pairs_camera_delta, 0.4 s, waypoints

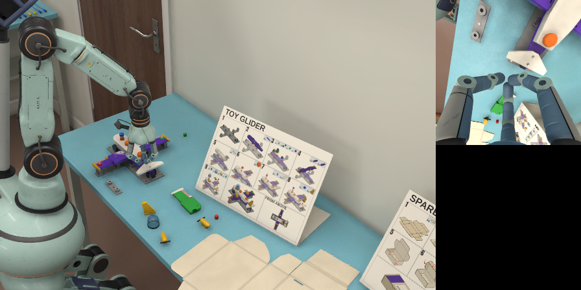R -247 51 2006, -1 82 58, 82 -32 47, 5, tips 0 -15 143, 7 4 141, -7 4 142. Base. Camera 1300, 0 -82 -57

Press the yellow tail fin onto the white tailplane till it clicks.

position x=+24 y=+118 z=-103 rotation rx=+0.0 ry=-10.5 rz=-7.4 grip=+22 thumb thumb_x=+0 thumb_y=-6 thumb_z=+3 index index_x=+11 index_y=+7 index_z=+5 middle middle_x=-12 middle_y=+7 middle_z=+5 | base forward=+0 left=+0 turn_left=+0.0
